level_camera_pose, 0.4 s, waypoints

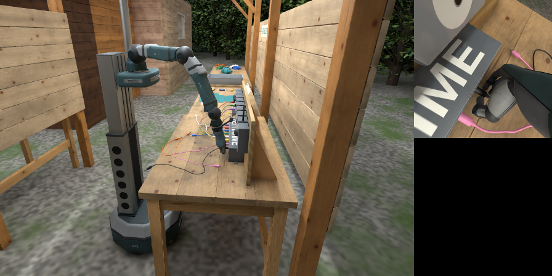R 113 638 1318, 30 81 50, -8 55 -83, 9, tips 18 30 106, 18 64 108, 6 43 73. Base. Camera 1509, 0 39 92, 100 -1 0
R528660579530581550492555417009t500500500i500500500m500500500 B500500500

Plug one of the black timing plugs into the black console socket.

R524659580530581550492555417009m500500501
